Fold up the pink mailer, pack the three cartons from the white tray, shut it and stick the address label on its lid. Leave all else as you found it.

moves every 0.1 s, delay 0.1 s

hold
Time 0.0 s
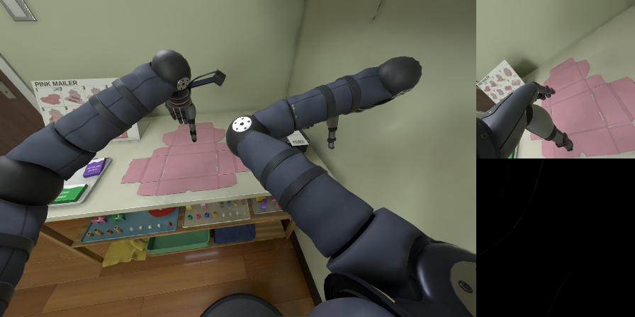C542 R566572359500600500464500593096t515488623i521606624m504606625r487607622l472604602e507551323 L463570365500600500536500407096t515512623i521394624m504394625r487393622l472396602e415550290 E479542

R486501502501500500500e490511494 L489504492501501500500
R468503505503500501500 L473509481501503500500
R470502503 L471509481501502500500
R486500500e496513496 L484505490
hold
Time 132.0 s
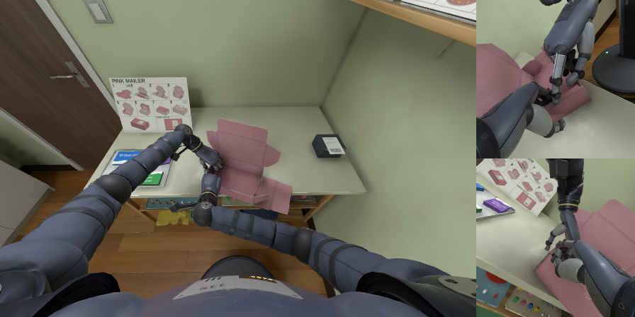C552 R471655335497592539499461592000t533578595i530615619m505540564r490537559l478538554e551627272 L470659357500600501406500535030t515475625i521431625m504431625r487430621l472428609e416598300 E500552

Ri498474507
Ri498473507
Rt500496504i498472507
Ri497472507
Rt500497503i497471507
Ri497470507
L498502503
Ri497469507 L498503504
Rt500497502i497468507
Rt500498502i497467507
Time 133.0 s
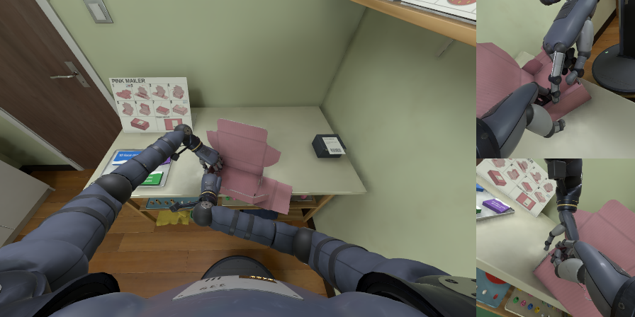C552 R471655335497592540499460592000t533577596i530614620m505540564r490537559l478538554e551627272 L470659357500600501406500535030t515475625i521431625m504431625r487430621l472428609e417598300 E500552

Ri496467506
R503516499i496466506
R503506499493500497500t500499501i496466506
R503493499i497466506
R504483498494499498500t500501499i496468505
R506479496t500502498i496474502e504497508
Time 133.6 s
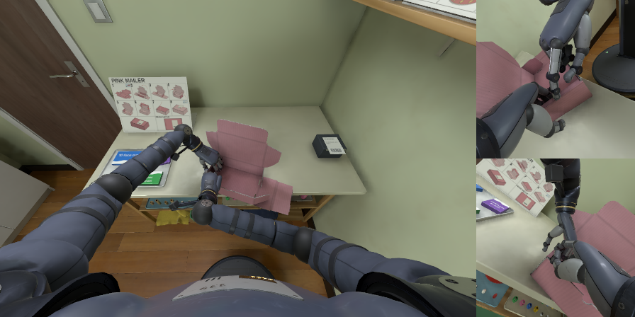C552 R472652335498592538499462592000t533576597i529601624m505540564r490537559l478538554e551626272 L470660357500600500406500535030t515475625i521431625m504431625r487430621l472428609e417598299 E500552

R518479491496498499500i498490501
R532481484496498499500i501513500
R540486478496498499500i503523497
R540488478496498500500t500502498i502522496
R526493485i502514496
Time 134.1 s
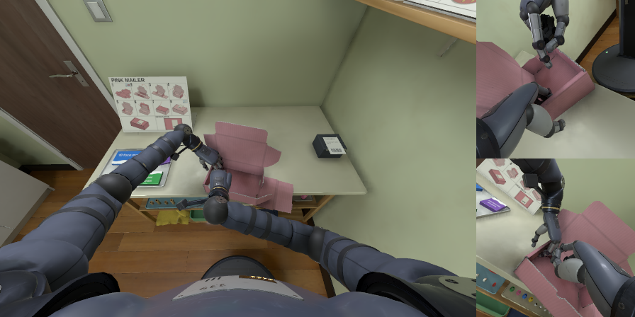C552 R484642328498595532495468595000t533577595i527594626m505540564r490537559l478538554e563627271 L470659357500600500406500535030t515475625i521430625m504431625r487430621l472428609e417598299 E500552

R509498495i501508497e510498500
R500500500499500499500e502498503
hold
hold
hold
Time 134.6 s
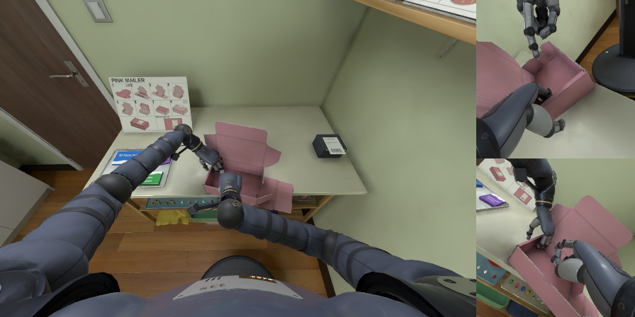C552 R491640324498596529494471595000t533578595i529610621m505540564r490537559l478538554e569627270 L470660357500600500406500535030t515475625i521430625m504431625r487430621l472428609e417598299 E500552

hold
R500500500
R500500499
hold
hold
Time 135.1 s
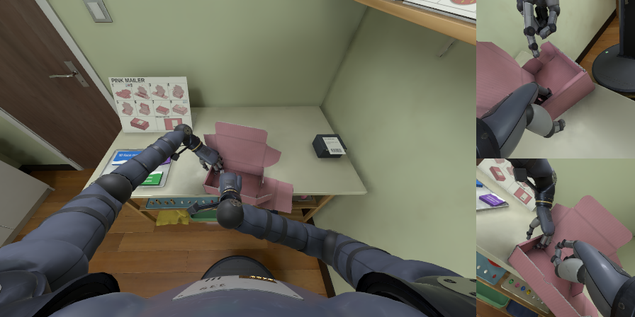C552 R491640324498596529494471595000t533578595i529610621m505540564r490537559l478538554e569627270 L470660357500600500406500535030t515475625i521430625m504431625r487430621l472428609e417598299 E500552

hold
L501500498500498500500t500494500i500505500m500504500r500504501l500506500
L501500497500497500500
L501500497500496500500t500494500i500505500m500505500r500505500
L500499497500496500500t500495500i500505500m500505500r500506500l500505500
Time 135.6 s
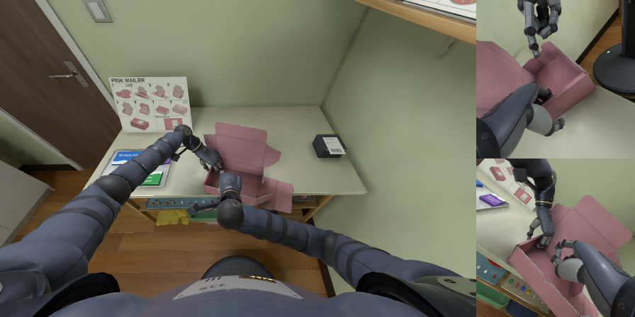C552 R491640324498596529494471595000t533578595i529610621m505540564r490537559l478538554e569627270 L471659356500600500405500533022t515471625i521434625m504434625r487433622l472433609e416599298 E500552

L500499497500496500500t500495500i500505500m500505500r500506500
L501500498500497500500t500495500i500506500m500505500r500505500l500505500
L501500497500497500500t500495500i500506500m500505500r500506500l500504500
R501500500500499500500 L500500497500496500500t500495500i500506500m500505500r500506500l500504500
R506500499500497500500 L494500495500494500500t500499499i500501499m500505500r500501500l500505500
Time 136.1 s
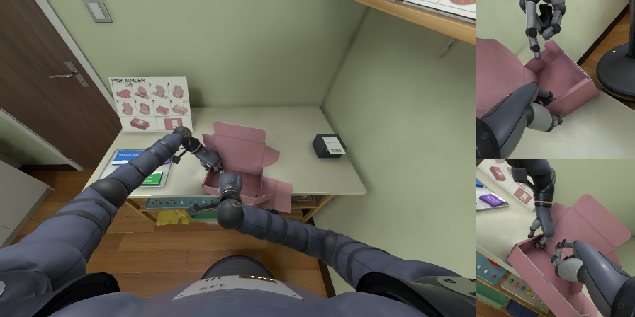C552 R491640324498596529494471595000t533578595i529610621m505540564r490537559l478538554e569627270 L471659355500600500403500526008t515464625i521441626m504441625r487441622l472440609e413600296 E500552

R511499497499494500500 L486501494500493500500t501492497i500503498m500500499r501503499l500505500
R514499496499493500500 L483501493500493500500t502484494i500507497m500501498r501504498
R514499496499493500500 L483500493500493500500t503477491i499511496m500503497l501501500
R513500496499492499500 L483500493500492500500t502477491i499512496m500505498l501501500
R513500496499492500500 L483500493500492500500t502479492
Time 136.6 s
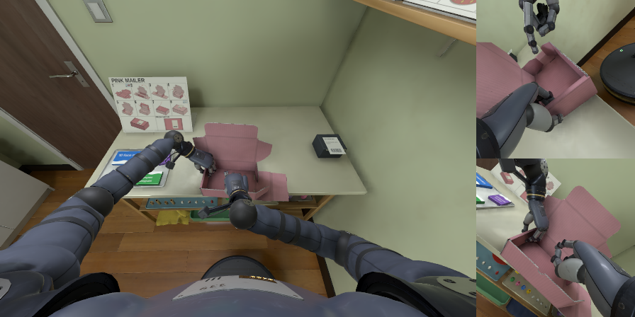C552 R496640322495596527484472595000t533578595i529610621m505540564r490537559l478538554e578625269 L464659352500600500401500514005t515462624i521443625m504443624r488444622l472445609e405601290 E500552

R514499497499493500500 L483500494500493500500l500501500
R514499496499494500500 L485500494500493500500t501484494i500510496m501503498r500502499
R514500496499494499500 L491500496t500495498i500503499m500501499r500501500
R513500496498494499500 Lt500501500i500499500m500499500r500499500l500499500
R513500497498494500500e522489501 Lt500502500i499498500m500498500r500498500l500497500
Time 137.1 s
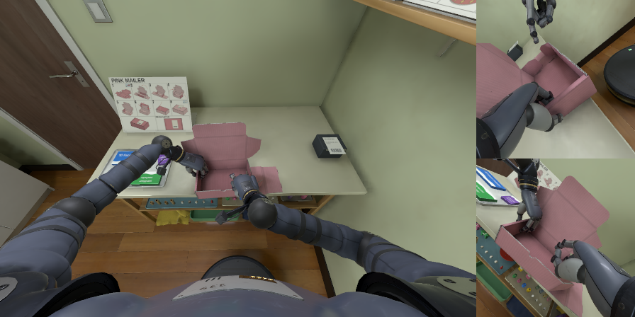C552 R504640320493597525471474592000t533578595i529610621m505540564r490537559l478538554e591621268 L456659349500600500400500502005t516462624i521442626m504443624r487444622l472446609e398601283 E500552

R515501496499495500500e524487499 Lt500503500i500497500m500496500r500496500l500496500
R519501494498494500500e527485495 Lt500503500i500496500m500495500r500495500l500495500
R523501493498494499500e531483492 L500497499t500511500i500490500m500490501r500488500l500489500
R526502492498495499500 L500486498i500492500m500493501r500490500l500490500
R526503492497496499500 L500475498t499507500l500491500e490489501
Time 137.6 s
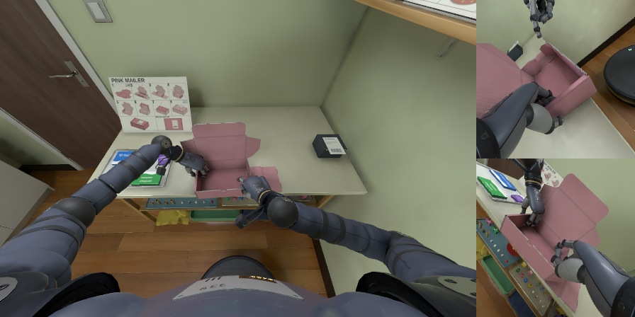C552 R513640317491597521461477589000t533578595i529610621m505540564r490537559l478538554e605614266 L456659349500600500400500502018t516469624i521436626m504436625r487437622l472438609e398601283 E500552

R526503492497497499500 L500470498m500499500l500495500
R526503492497497499500 L499470497t500502500i500498500m500497500r500498500l500495500
R526504492498497499500 L498476497t500510500i500490500m500489500r500490500l500489500
R526503492498497499500 L497483498t500518500i500482500m500483500r500483500l500482500
R526503492497498499500 L496490499t500524500i500477500m500481501r500477500l500481498
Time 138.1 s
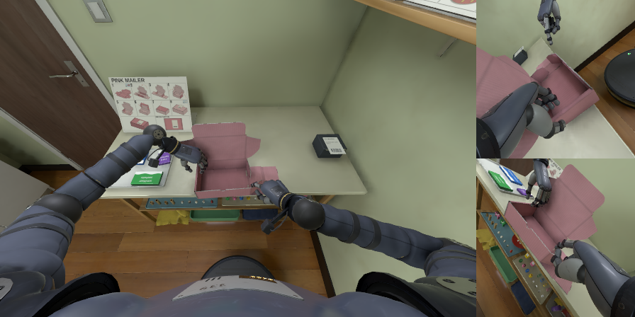C552 R528642313492598516455482587000t533578595i529610621m505540564r490537559l478538554e620602259 L456644347500600501400499502036t515478625i521427626m504427625r487427622l472425609e393595283 E500552

R524504493497498499500 L495494499t500520500i500481500m500481500r500482500l500486496
R515502495 L495497499i500490499r500489499l500491496
L495498499
R500500500 L496498500
L497498500
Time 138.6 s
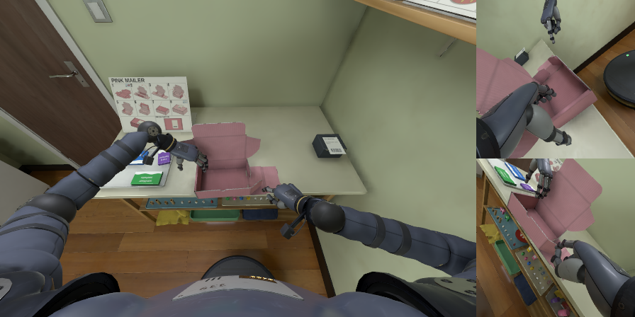C552 R537643309493599512452486587000t533578595i529610621m505540564r490537559l478538554e628592254 L453641347500600500400500502087t515505625i521402625m504402626r487402621l473405607e391593282 E500552

L500499500
L506499500
L523502501
L538505502
L547507502
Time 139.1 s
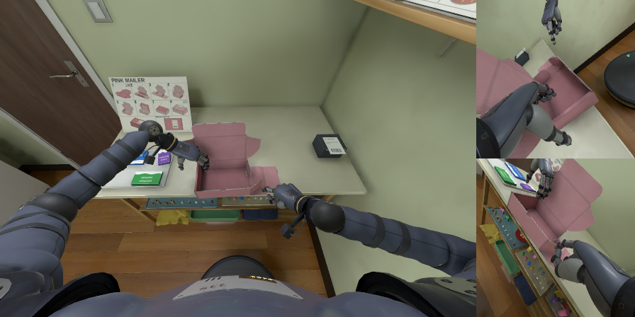C552 R537643309493599512452486587000t533578595i529610621m505540564r490537559l478538554e629592254 L457641347500600500400500502088t515505625i521402625m504402626r487401621l473404607e393594284 E500552

L545511502
L529524499
L512534497
L502525497
L500508499
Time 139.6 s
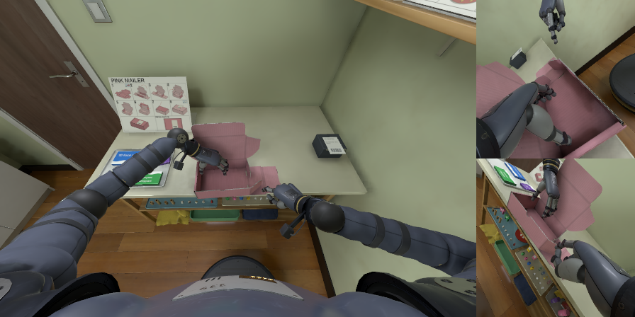C552 R537643309493599512452486587000t533578595i529610621m505540564r490537559l478538554e628592254 L475651347499600500400499502088t515505625i521402625m504402626r487401621l473404607e404601288 E500552

hold
hold
hold
hold
L499499499
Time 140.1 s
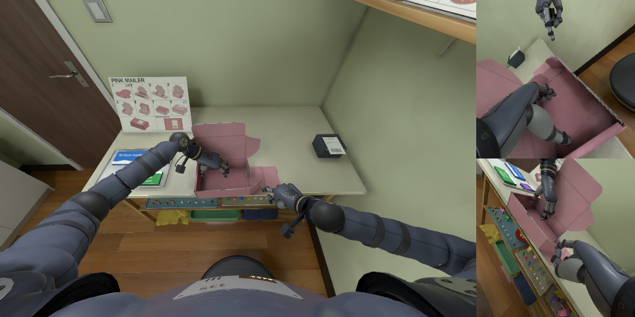C552 R537643309493599512452486587000t533578595i529610621m505540564r490537559l478538554e628592254 L475653347499600500400499502088t515505625i521402625m504402626r487401621l473404607e404602288 E500552

L500498498
hold
hold
hold
R501500500 L514502485500495500500
